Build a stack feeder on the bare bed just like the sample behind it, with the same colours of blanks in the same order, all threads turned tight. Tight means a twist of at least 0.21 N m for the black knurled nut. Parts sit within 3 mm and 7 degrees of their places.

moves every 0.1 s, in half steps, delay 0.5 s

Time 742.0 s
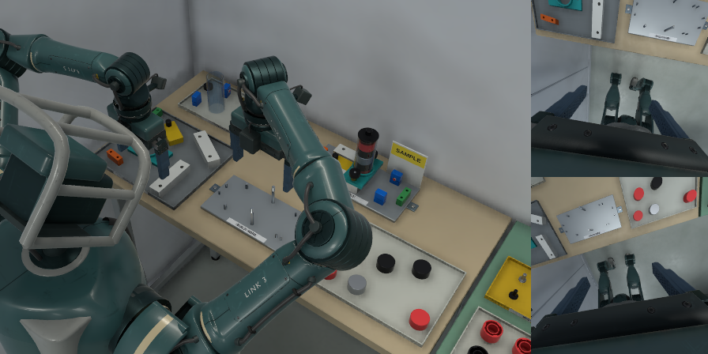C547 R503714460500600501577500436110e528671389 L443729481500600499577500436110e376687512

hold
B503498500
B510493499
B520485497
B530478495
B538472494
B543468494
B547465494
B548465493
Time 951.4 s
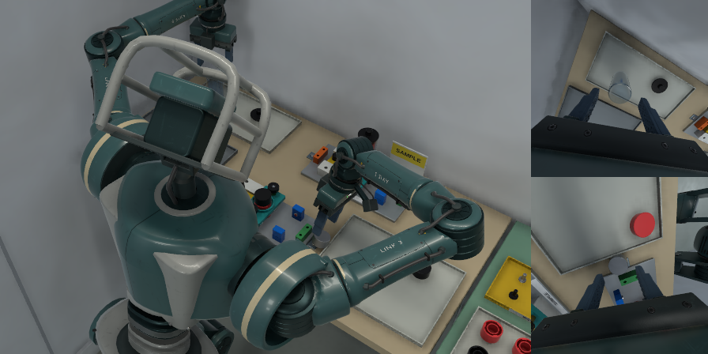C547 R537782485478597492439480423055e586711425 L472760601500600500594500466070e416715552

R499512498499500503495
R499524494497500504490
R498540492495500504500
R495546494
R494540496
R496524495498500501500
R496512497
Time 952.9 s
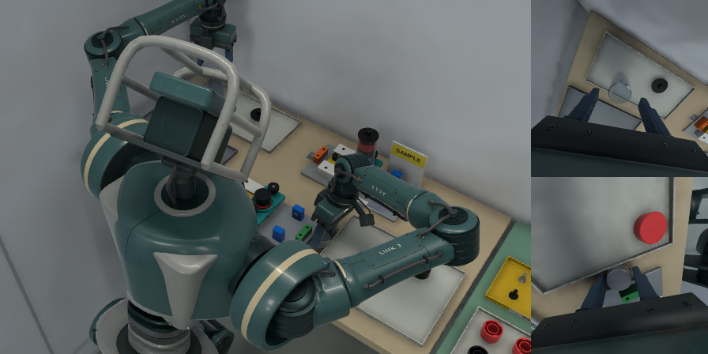C547 R536793483475596489440476423045e586718427 L472760601500600500594500466070e416715552

R500486500500500500490
R500470500
R496454502502500499500
R487446506503498496500
R464440522505498491500
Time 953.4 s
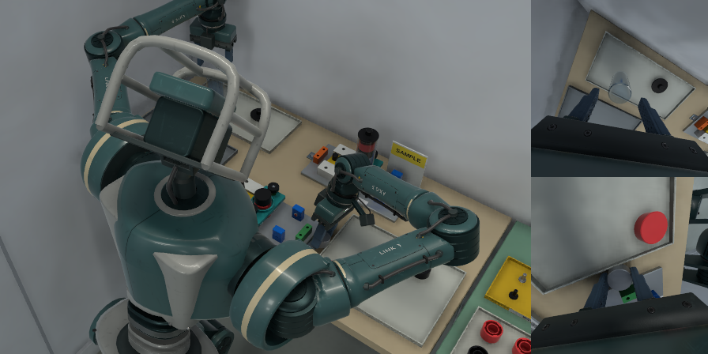C547 R536793483475596489440476423038e586718427 L472760601500600500594500466070e416715552

R438442537505496487500e463450556
R414442553507496483500e441444580
R402444559509496482500
R402456559511498481500
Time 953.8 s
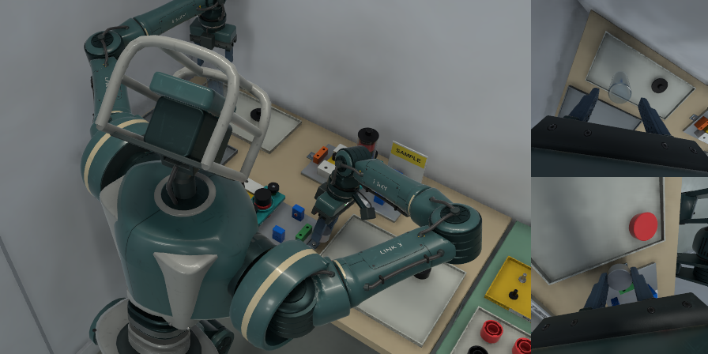C547 R536786483476596490440477423038e586715426 L472760601500600500594500466070e416715552

R410468553510498484500
R430484543509498487500
R447498533507496488500
R471512518
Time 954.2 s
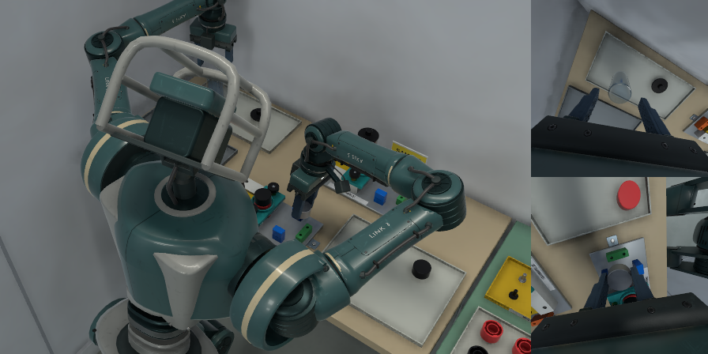C547 R519773493487599494440488421038e575703441 L472760601500600500594500466070e416715552

R490518507
R499514503
R500508500502500499500
hold
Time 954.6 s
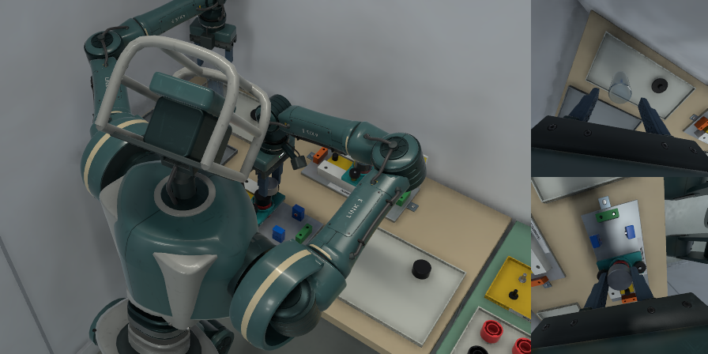C547 R505769501497600499441498419038e563698452 L472760601500600500594500466070e416715552

hold
hold
R500500500
hold
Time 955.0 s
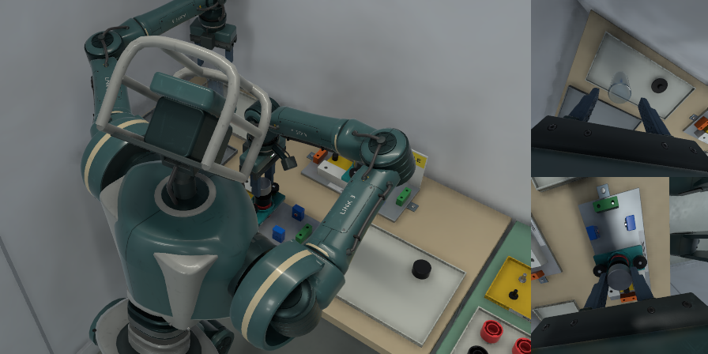C547 R502772503499600501441500419038e559699455 L472760601500600500594500466070e416715552

hold
R500488500
R502478499
R514474493503500505500
R531480485508498512500
R558492474511496517500
R580506463512496521500
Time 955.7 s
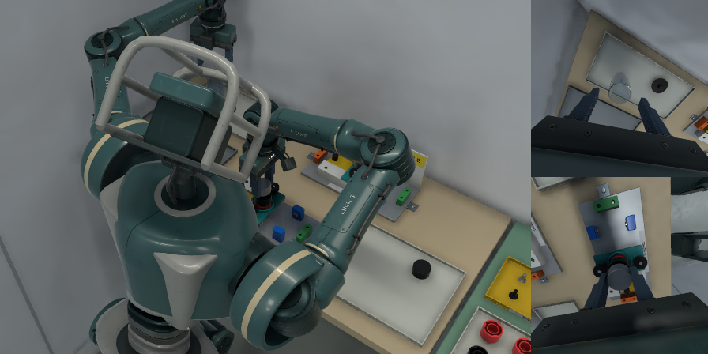C547 R502772503500600501442501419038e559699455 L472760601500600500594500466070e416715552

R596520455513496522500e600534389
R599528452516494523500e591544376
R601536451514494524500e578554368
R602540450513496522500
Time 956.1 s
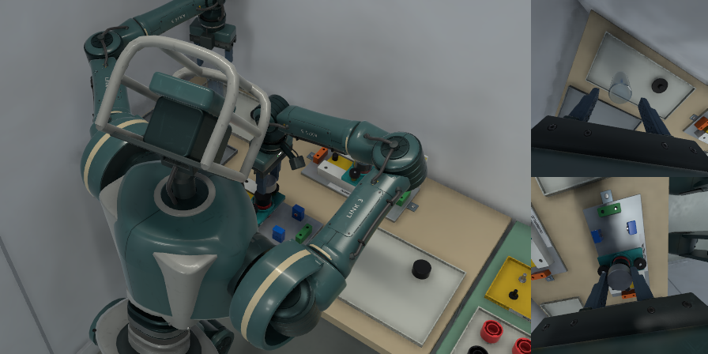C547 R506767501495600505442501418038e563698451 L472760601500600500594500466070e416715552

R599542452512496521500
R597546453513496522500
R586548458512496521500
R574548464511496519500
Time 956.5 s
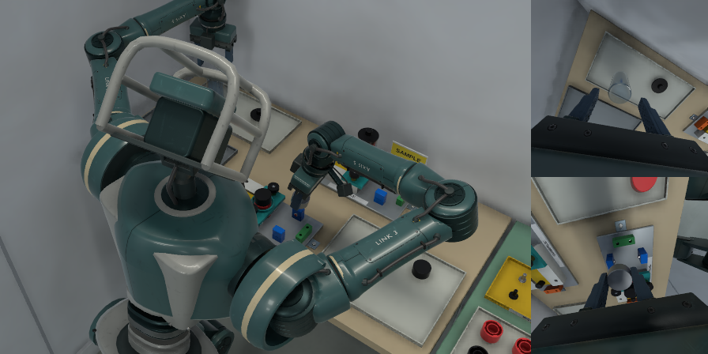C547 R526771492478596515445501416038e583704429 L472760601500600500594500466070e416715552

R556544473510496515500
R540540481508496512500
R520532490504498507500
R507524496
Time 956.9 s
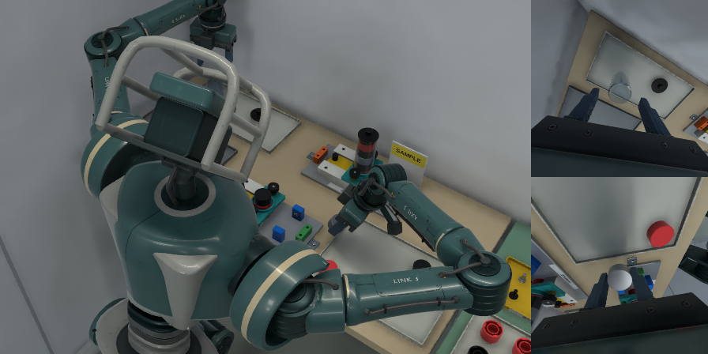C547 R547781482462590523447500415038e593717402 L472760601500600500594500466070e416715552

R500510500500500500500
R500506500
hold
R500506500500500500500
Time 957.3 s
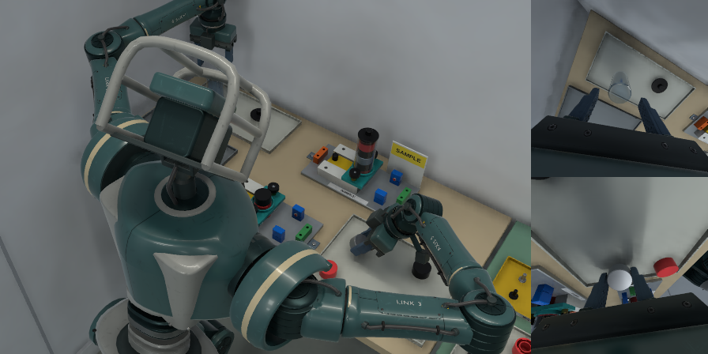C547 R558790477453584528450500414038e593726389 L472760601500600500594500466070e416715552

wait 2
R500510500
R500514500
R499518498
R502500499
hold
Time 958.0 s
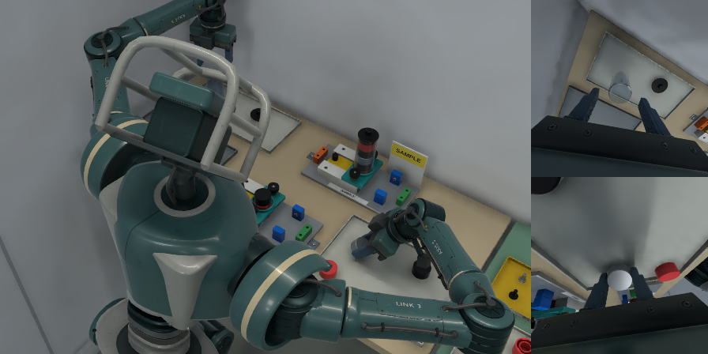C547 R558791477452583528450500414038e592728388 L472760601500600500594500466070e416715552

hold
hold
hold
hold
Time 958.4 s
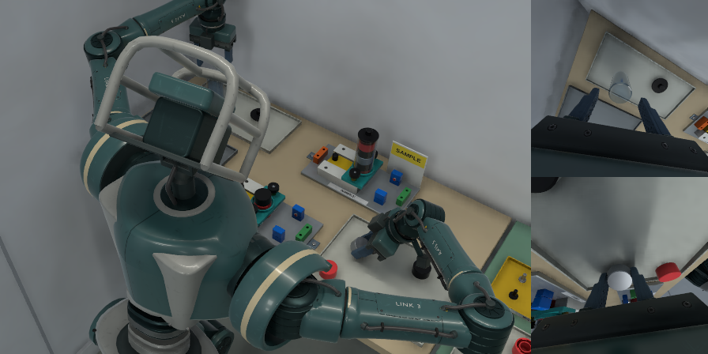C547 R558791477452583529450501414038e592728389 L472760601500600500594500466070e416715552

R499498498500500500518
hold
R500500500
hold
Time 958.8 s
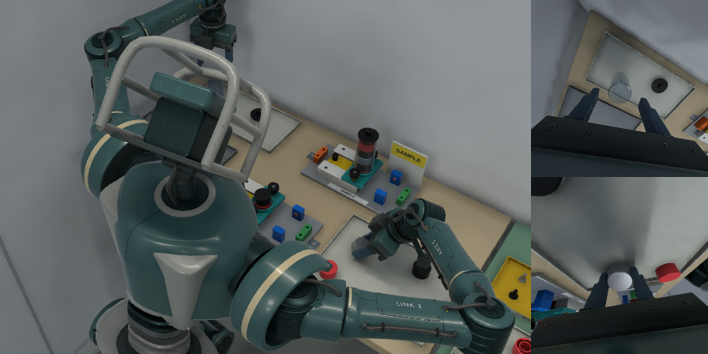C547 R558791477452583528450500414038e592728389 L472760601500600500594500466070e416715552

R504496498
R508484494
R517468489
R526452485
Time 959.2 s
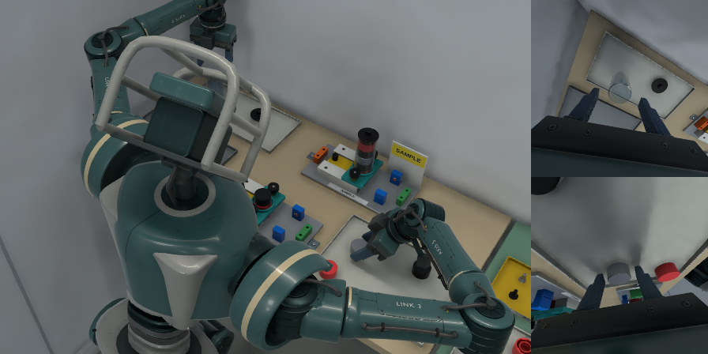C547 R558791477452583528450500414056e592728388 L472760601500600500594500466070e416715552

R528450484
R521462488
R512480492
hold
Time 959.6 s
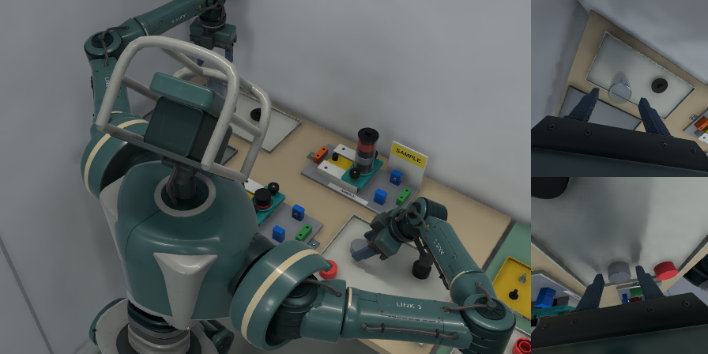C547 R560788476452583528450500414056e592727387 L472760601500600500594500466070e416715552

hold
hold
R496502502496496491500
R493502504488492479505
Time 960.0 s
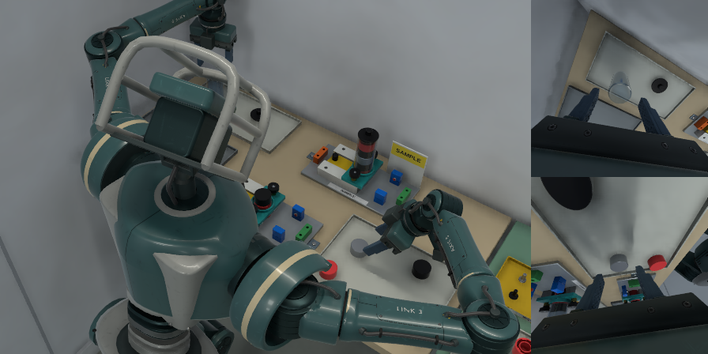C547 R564780473452583528450500414056e592724383 L472760601500600500594500466070e416715552

R483504511478486460500
R478506515471482445500e502448599
R478504515473480440500
R486504511478484446500
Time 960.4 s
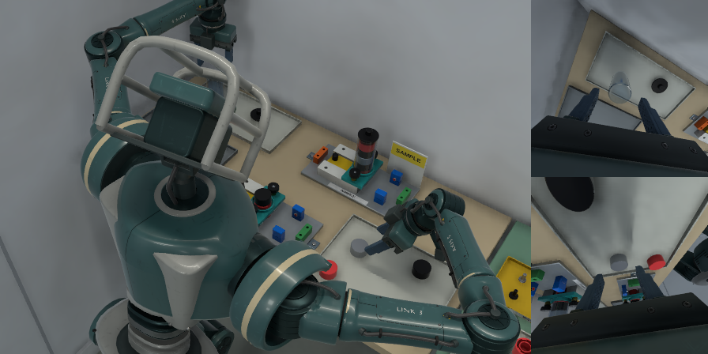C547 R564780473453584528450500414056e592724383 L472760601500600500594500466070e416715552

R492508506487490464500
R497510504494494483500
R500508500
hold
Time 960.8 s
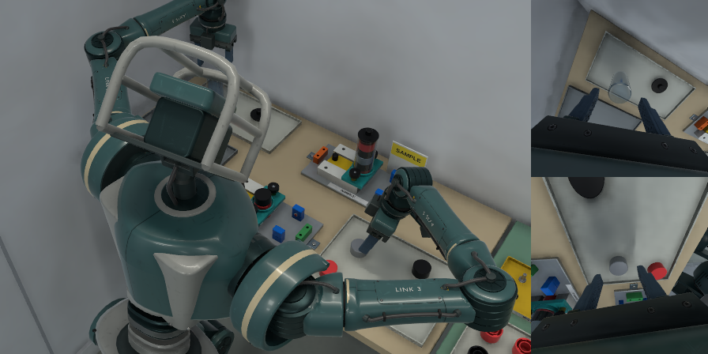C547 R561781475479597509459500409061e593718395 L472760601500600500594500466070e416715552

R500502500
hold
hold
hold
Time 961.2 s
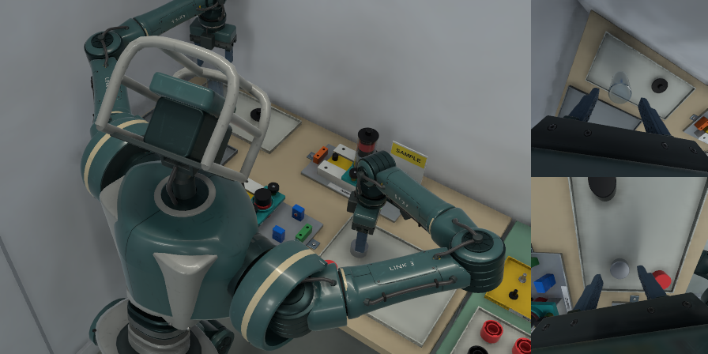C547 R559782477500600501466501406061e591712409 L472760601500600500594500466070e416715552

R498510501
R496522500498500501495
R494536501
R495542503
R496534502
R498522501
